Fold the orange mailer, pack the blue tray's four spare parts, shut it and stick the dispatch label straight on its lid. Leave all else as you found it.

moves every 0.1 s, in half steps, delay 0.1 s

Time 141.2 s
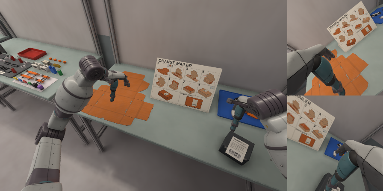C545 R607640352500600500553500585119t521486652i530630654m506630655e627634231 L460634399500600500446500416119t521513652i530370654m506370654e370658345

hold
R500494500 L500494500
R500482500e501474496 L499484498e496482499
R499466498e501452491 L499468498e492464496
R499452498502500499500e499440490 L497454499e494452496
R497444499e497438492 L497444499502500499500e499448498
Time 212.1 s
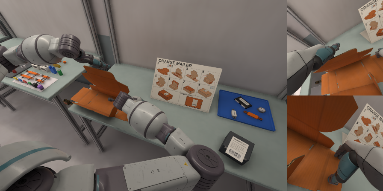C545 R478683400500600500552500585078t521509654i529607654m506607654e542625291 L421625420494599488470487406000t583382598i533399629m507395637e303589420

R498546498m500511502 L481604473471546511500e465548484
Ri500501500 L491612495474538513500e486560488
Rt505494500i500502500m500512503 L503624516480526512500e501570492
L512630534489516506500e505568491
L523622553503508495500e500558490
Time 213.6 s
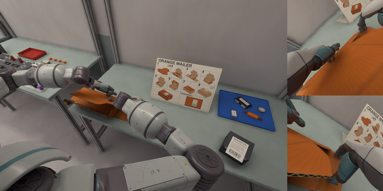C545 R478683400500600500552500585079t521509653i530608654m506608654e542625292 L420674424487598485436480426000t583382598i533399629m507394638e294616413

L494458489488498510500i500500501m500500501
Rt506492500 L488408476479498518500
L489384473480500516500m500502500e522438521
L495390483488500512500m500501499e519438519
Rm500516503 L503392506497500505500i500501500e517442515
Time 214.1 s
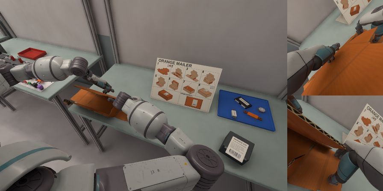C545 R478683400500600500552500585079t521509653i530608654m506607654e542625291 L417659419480595475439468428000t583382598i533399630m507394638e297608416

L513388528504502497500e514446512
Rt505492500 L522394555509504492500e514452510
L529406572510506490500e512460508
Rm500516502 L533422588512508488500e511470506
L534426594514510485500e509474505
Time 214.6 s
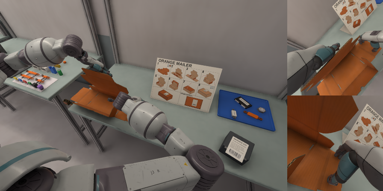C545 R478683400501600500552499585081t522507653i530608654m506608654e542625291 L420631427482596480436473428000t583382598i533400630m507395637e300595419

L525434585516512485500
L512434569514516485500
Rt503495499 L492434548514522485500
Rt503496499m500517502 L476436526512528486500
Rt502496500 L454458490508536488500
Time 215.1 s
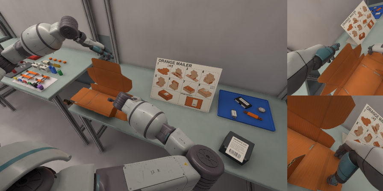C545 R478683400501600500553499585082t523505653i530608654m506608654e542625291 L425611445493600494424491435000t583382598i533400630m507395637e300590419

Rt502497500 L436484460505544493500e411506467
Rt502497500 L430512447501546496500e408514461
Rt502498500 L437532450499542496500e418522459
Rm500516502 L449564464498538498500
Rt501498501 L460594482496534501500
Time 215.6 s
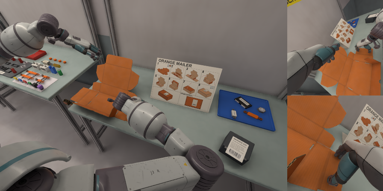C545 R478683400501600501553499585082t522506653i530608654m506609654e542625291 L409607436500600501406500467000t583382598i533400630m507395637e279592410

L469620495496530503500
L476622502496526501500e463542472
L488584502496518501500
Rt501498500
Rm500515503 L505506505
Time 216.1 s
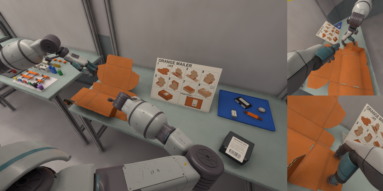C545 R478683400500600500553500585082t522507653i530608654m505609654e542625292 L401631432500600500400501492000t583382598i533400630m507395637e269602403

hold
Rt501499500
hold
L505506507
hold
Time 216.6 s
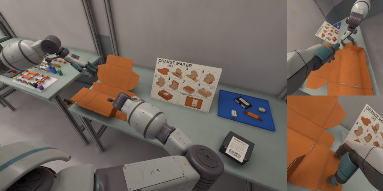C545 R478683400501600501553499585082t522507653i530608654m505609654e542625292 L401631432500600500400500492000t583382598i533400630m507395637e269602403

Rt500500501m501515503 L505506507
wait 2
Rt500499500i500499500m501508502
Rt500504500i500496500m500501500 Lt503503502i500499502
Rt500508500i500494500m500497500 Lt514527518i499493514m500497504
Rt500511500i500494500m500496500 Lt507564540i498480521m500490510
Rt500512500 Lt473596550i498473517m499483513
Lt431601534i498483508m499484510
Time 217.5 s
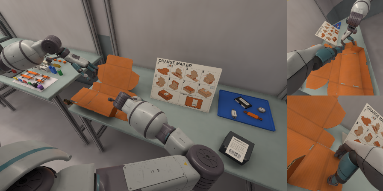C545 R478683401500600500553500585081t521505653i529606654m505607654e542625292 L401631432500600500400500492001t596410619i532389646m507390643e269602403

Rt500513500 Lt439567513i499497502
Lt461533498i499500500m500493503
Lt485513497
Lt492506498
Rt500512500i500496501
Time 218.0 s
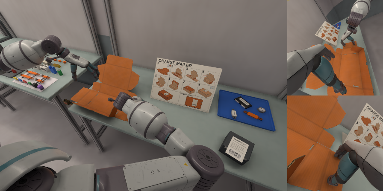C545 R478683401499600501553500585081t521506653i529606654m505608653e542625291 L401631432500600500400500492119t525512653i530371653m506370654e269602403

Rt500509500i500497501m501498501 Lt499500500
R500542498i500495501m501497501 L505508505t500496501i500506501m500502500
R500524498t501520500i500488500m501493500 L512530508500502500500t500493501i500509501m500505500
R500502498t502532498i500480499m501489500e503492504 L520558509500506500500t500491501i500511501m500508500
R500480500t502536495i500475497m501487498e505482505 L526574508500508500500t500490500i500510500m500510500
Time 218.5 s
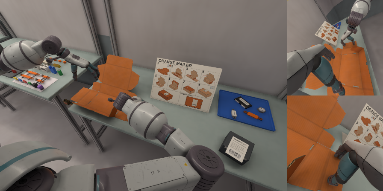C545 R478683400499600501553500585077t521509653i529606655m505607654e542625291 L401633432500600500400500492115t522510653i530377654m506372654e269603403

R500460500498498500500t502530493i500476496m500485498e505478505 L523572504500508500500t500490500i500510500m500510500
R505458503504486499500t501521494i500482496m500484498e510476488 L520570501500506500500t500490500i500510500m500510500
R507476505508472499500t498483504i501507502m500503502e515478469 L520570499500506500500t500490500i500506500m500510500
R507492505506476499500t498480507i501510504m500506503 L514548500i500506500m500511500
Rt498487505i501505503m500502502 L506520501502502500500t500495500i500504500m500505500
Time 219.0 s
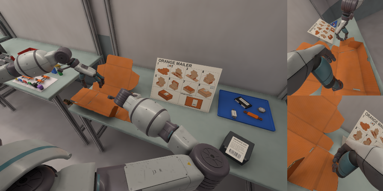C545 R478676401500600502544498590014t523547648i529576651m506586652e544620289 L407651433500600500400500499083t522494653i530392654m506388654e274611405

Rt499502501i500498501m500496500 Lt500496500i500503500m500505500
Rt500507500i500495500m500495500 Lt500492500i500505500m500502500
R500500500t500506500i500495500m500495500 L500500500t500499500i500501500
R500500500t500504500i500495500m500495500 Lt500501500m500501500
Rt500504500i500495500m500495500 Lt500502500
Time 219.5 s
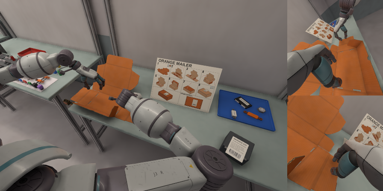C545 R479675401500600503540497592025t521538653i530580655m506586654e545619287 L408654434500600500400500500068t522485653i529399654m506396654e274612404

Rt500504500i500495500m500495500
Rt500504500i500495500m500495500
Rt500504500i500495500m500495500
Rt500504500i500495500m500495500
Rt500504500i500494500m500495500
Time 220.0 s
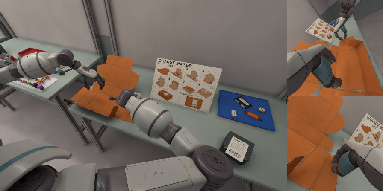C545 R479675402500600503540497592011t522544653i530572655m506578654e545619288 L408654434500600500400500500070t522487653i530397654m506397654e274612405

Rt500504500i500494500m500495500
Rt500504500m500495500
R502498502502492500500t500504500m500495500 L504514499500502500500
R505496505508478499500m500495500 L512538500500504500500
R510494510512468498500m500495500 L521576503498506500500
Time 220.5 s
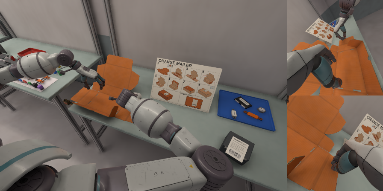C545 R479675402500600503538497592000t522549654i530565655m506570655e545619287 L409654434500600501400500500070t522487653i530397654m506397654e275612405

R514492512512464500500t500504499i500497499m500499500 L525614504498508502500
R514490512512462500500t500505499 L521626505500508502500e526548500
R514490512514462500500t500504499 L513608502e515538495
R512490512514462502500t500504499 L502576502e505526493
R512490512513462502500 L498554498
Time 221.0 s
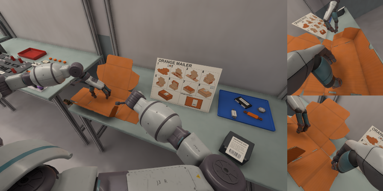C545 R482673405499599513508487599000t521551654i530566655m506568655e548615277 L414680435499600500400499506070t522487653i530397654m506397654e281623405

R515494516513462502500 L496542499
R516500522511460504500 L496544499i500498501
R519504527509462507500e507470495 Li501498501
R521500529510464509500 Li501497501m500498501
R521502529510466509500
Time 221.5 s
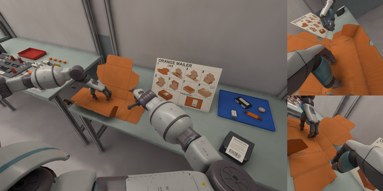C545 R485671409491597522474476594000t521551654i530566655m506568655e549609273 L414682434501600500400501506069t521488653i529399654m506398654e281624404

R520504531508468509500e496514513 Lt500500501i501496501
R520506533506468511500e491542516
R520510535506466511500e484560523 Li501496501
R523510539506464513500e480562536 Lt501500501i501495501
R523508541506464513500e477560544 Lm499498501
